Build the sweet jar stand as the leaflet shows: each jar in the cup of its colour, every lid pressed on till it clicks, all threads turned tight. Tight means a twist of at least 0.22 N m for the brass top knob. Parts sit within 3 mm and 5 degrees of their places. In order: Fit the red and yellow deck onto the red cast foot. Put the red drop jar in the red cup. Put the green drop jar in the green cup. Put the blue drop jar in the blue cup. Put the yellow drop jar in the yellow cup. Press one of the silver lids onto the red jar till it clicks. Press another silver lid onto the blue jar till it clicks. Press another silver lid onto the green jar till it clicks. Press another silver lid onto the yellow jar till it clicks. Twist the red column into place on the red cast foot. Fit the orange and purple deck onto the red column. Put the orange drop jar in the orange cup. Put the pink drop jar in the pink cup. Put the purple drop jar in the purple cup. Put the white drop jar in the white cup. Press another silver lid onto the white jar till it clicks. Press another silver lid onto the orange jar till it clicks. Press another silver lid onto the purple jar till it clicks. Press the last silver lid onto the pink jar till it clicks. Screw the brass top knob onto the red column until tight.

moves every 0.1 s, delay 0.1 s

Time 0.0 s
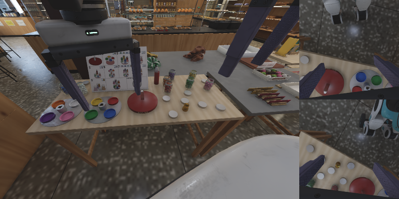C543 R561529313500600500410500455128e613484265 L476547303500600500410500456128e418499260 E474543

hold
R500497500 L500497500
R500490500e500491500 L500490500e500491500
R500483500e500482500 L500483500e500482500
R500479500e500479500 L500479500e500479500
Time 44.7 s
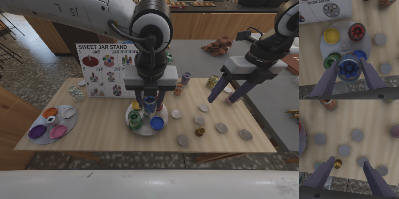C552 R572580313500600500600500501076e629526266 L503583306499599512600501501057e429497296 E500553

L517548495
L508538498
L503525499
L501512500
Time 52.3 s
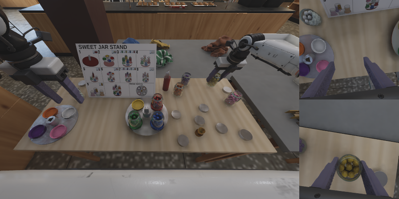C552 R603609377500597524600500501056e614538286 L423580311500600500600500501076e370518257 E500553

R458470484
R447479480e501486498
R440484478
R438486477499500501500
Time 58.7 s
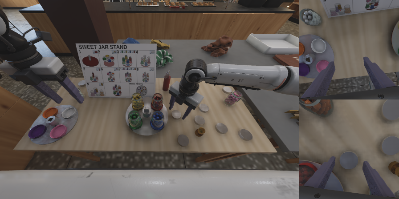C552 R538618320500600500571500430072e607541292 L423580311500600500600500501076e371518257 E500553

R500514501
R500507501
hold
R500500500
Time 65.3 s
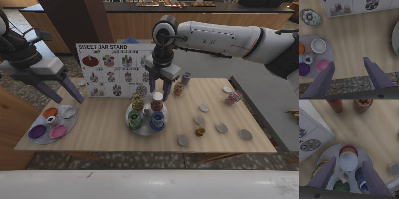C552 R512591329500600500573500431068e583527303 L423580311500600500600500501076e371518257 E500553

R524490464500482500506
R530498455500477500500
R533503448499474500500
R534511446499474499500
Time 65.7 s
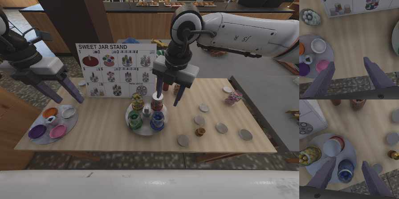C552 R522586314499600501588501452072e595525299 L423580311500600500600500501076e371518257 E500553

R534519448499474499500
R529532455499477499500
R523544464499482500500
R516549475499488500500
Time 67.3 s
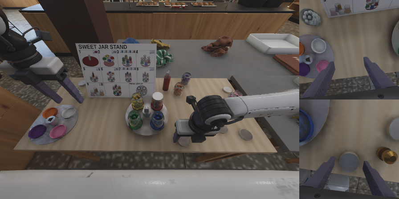C552 R541622285500600500600500501074e615545284 L423580311500600500600500501076e371518257 E500553

hold
hold
R500500500500500500460
R500500500500500500460
R500500500500500500460
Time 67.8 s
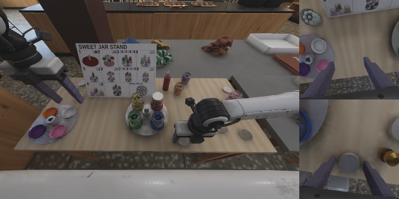C552 R541624285500600500600500501074e615546284 L423580311500600500600500501076e371518257 E500553

R500500500500500500460
R500500500500500500460
R500500500500500500490
R500500500500500500490
R500500500500500500490
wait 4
R500491500
R499480501
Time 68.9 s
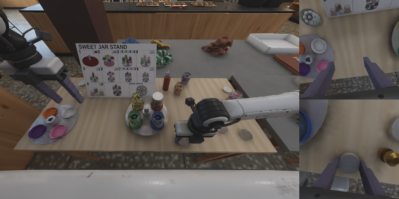C552 R541624285500600500600500501053e615546284 L423580311500600500600500501076e371518257 E500553

R499468501
R497458502
R489450507e489470513
R480447512
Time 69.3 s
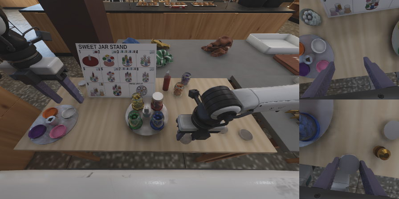C552 R540610286500600501600500501053e615540285 L423580311500600500600500501076e371518257 E500553

R469452519
R460461524
R456474527
R457485526
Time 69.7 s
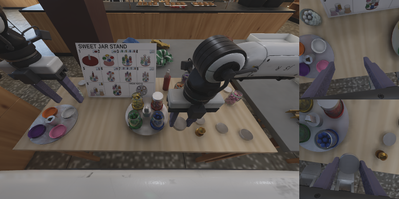C552 R527589294500600500600500501053e602527295 L423580311500600500600500501076e371518257 E500553

R465497521
R476507516
R487514509
R494515504
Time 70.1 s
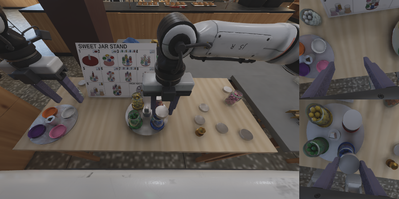C552 R512587303501600500600499501053e587525302 L423580311500600500600500501076e371518257 E500553

R498510502
hold
R500501500
hold
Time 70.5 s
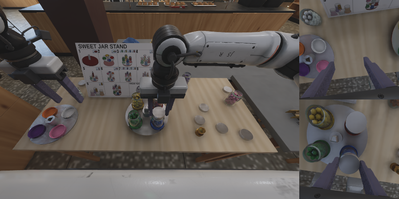C552 R511591304500600500600500501053e586528303 L423580311500600500600500501076e371518257 E500553

hold
R500505500
R499509499
R499511499
R499511500
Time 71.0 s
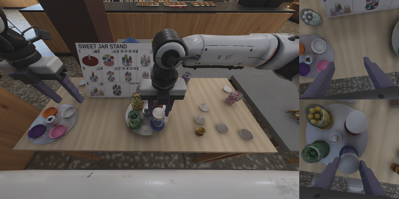C552 R510593304500600500600500501053e585529303 L423580311500600500600500501076e371518257 E500553

R500510500
R500508500
R500510500
R500511500
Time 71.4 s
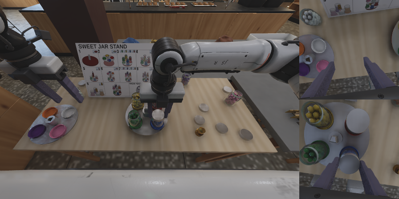C552 R510596304500600501600500501053e585530303 L423580312500600500600500501076e371518258 E500553

hold
hold
R500507500
R500505500
R500504500
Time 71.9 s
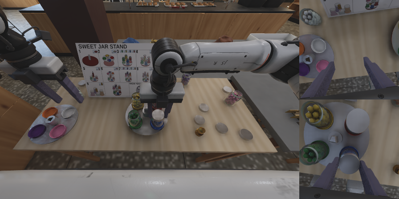C552 R510596304500600501600500501053e585530303 L423580311500600500600500501076e371518258 E500553

hold
hold
R500500500500500500500
hold
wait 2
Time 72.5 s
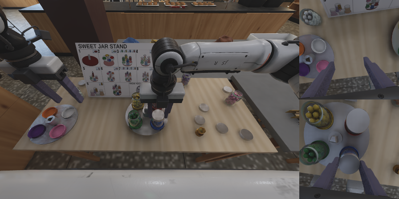C552 R510596304500600501600500501053e585530303 L423580311500600500600500501076e371518257 E500553

R500500500500500500515
hold
hold
hold
R500497500
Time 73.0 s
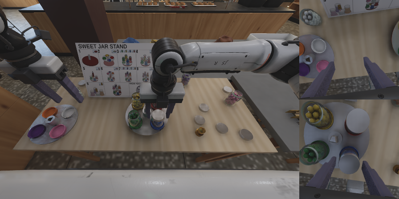C552 R510596304500600501600500501068e585530303 L423580311500600500600500501076e371518257 E500553

R500490500499500500500
R503481501
R509471501
R519471502
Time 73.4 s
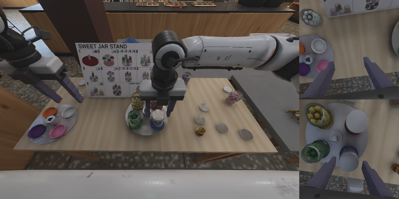C552 R511592304500600500600500501068e586528303 L423580311500600500600500501076e371518257 E500553

R531483504
R544498505500500500506
R555510507
R562517508
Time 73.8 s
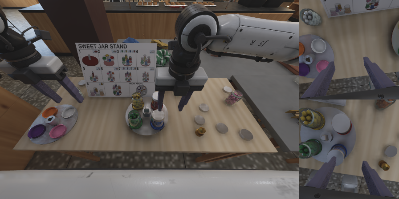C552 R524584305500600500600500501068e598526297 L423580311500600500600500501076e371518257 E500553

R565520507
R563523507
R557531507
R548539506
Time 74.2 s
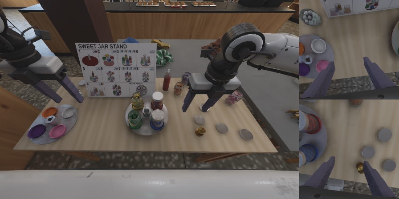C552 R551593309499600500600501501074e621532279 L423580311500600500600500501076e370518257 E500553

R533545504
R518544502e507509488
R508533501e503507495
R503519501e500505499
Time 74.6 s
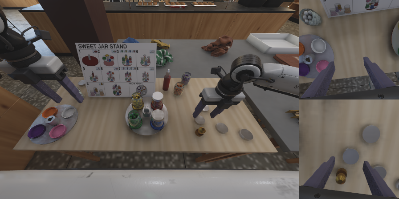C552 R567611310500600500600500501074e629538268 L423579311500600500600500501076e370518257 E500553

R501509500e499504500
Re500501500
hold
hold
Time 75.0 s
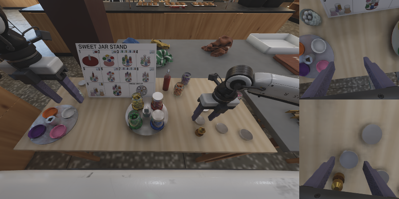C552 R568617311500600500600500501074e629540268 L423580311500600500600500501076e371518257 E500553

R499506501
R499513502
R500516501
R500513501
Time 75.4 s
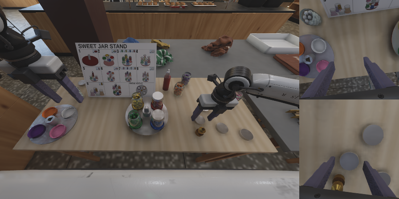C552 R567619311500600500600500501074e628541268 L423579311500600500600500501076e371518257 E500553

R500508501
hold
R500500500
R500500500500500500460
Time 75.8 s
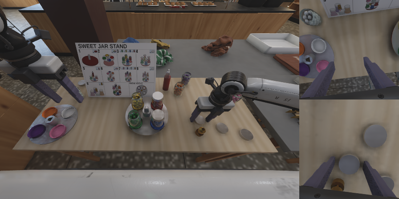C552 R567623311500600500600500501074e628542269 L423579311500600500600500501076e371518257 E500553

R500500500500500500460
R500500500500500500460
hold
R500500500500500500460
R500500500500500500490
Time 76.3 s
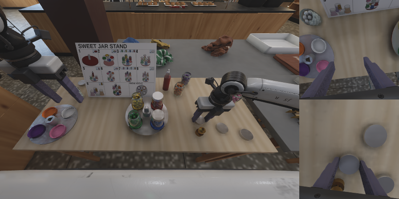C552 R567623311500600500600500501053e628542269 L423579311500600500600500501076e371518257 E500553

R500500500500500500490
R500500500500500500490
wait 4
R500490500
R500479500
R498465500
R494455499
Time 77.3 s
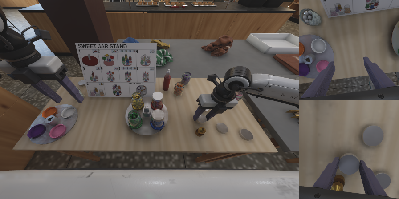C552 R567617311500600500600500501053e628541268 L423579311500600500600500501076e371518257 E500553

R484449499
R472449498e486480523 Le500499500
R458458497
R447469496
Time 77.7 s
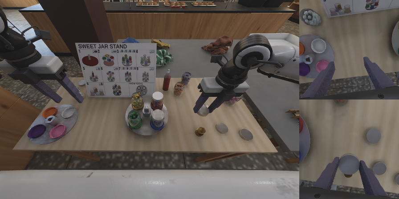C552 R558595311500600501600500501053e626534273 L423580311500600500600500501076e371518257 E500553

R439481495
R436490495
R435494495
R434495495e443491532
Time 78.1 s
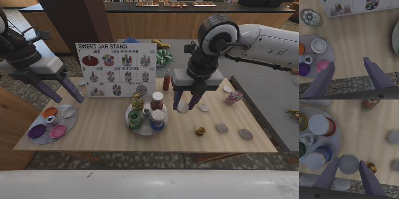C552 R531587309501600500600499501053e607529292 L423580311500600500600500501076e371518257 E500553

R434495495e441490526
R435494495
R437495496
R442497497
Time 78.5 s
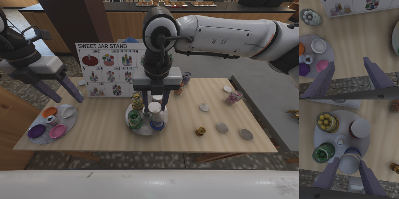C552 R503585306501600500600499501053e580525304 L423579311500600500600500501076e371518257 E500553

R454503497
R468510498
R482515500
R492516500
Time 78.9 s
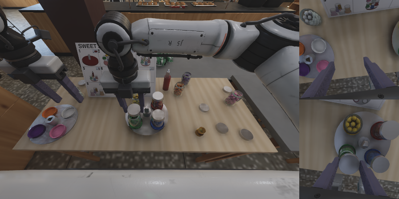C552 R485587305501600500600499501053e560524306 L423579311500600500600500501076e371518257 E500553

R498511500
R500504500
hold
hold
R500505501
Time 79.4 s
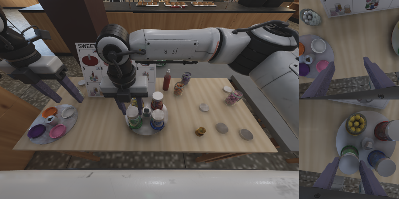C552 R484591305500600500600500501053e559527306 L423579311500600500600500501076e371518257 E500553

R501509501
R501511500
R500510500
R500510500
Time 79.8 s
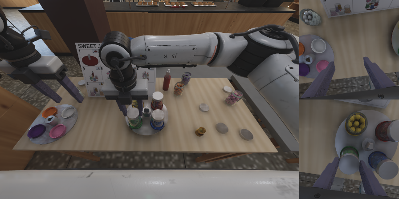C552 R484594305500600500600500501053e559528307 L423579311500600500600500501076e371518257 E500553

R500509500
R500509500
R500510500
hold
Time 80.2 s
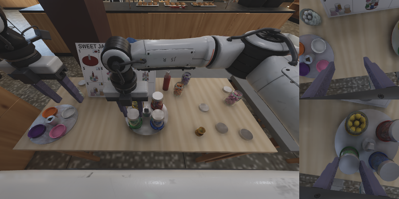C552 R484596305500600500600500501053e559530307 L423579312500600500600500501076e370518258 E500553

hold
R500507500
R500504500
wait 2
R500500500
hold
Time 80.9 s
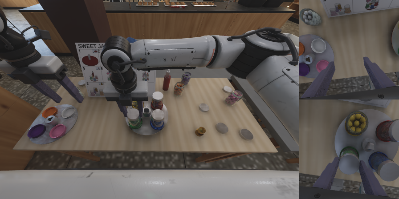C552 R484596305500600500600500501053e559529307 L423579311500600500600500501076e371518257 E500553

hold
hold
R500500500500500500515
hold
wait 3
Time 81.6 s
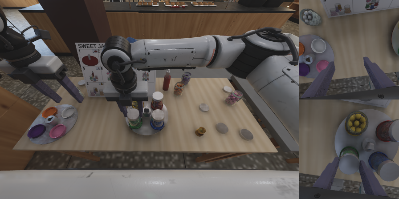C552 R484596305500600500600500501068e559529307 L423579311500600500600500501076e371518257 E500553

hold
hold
R500494500
R500486500
R505476501
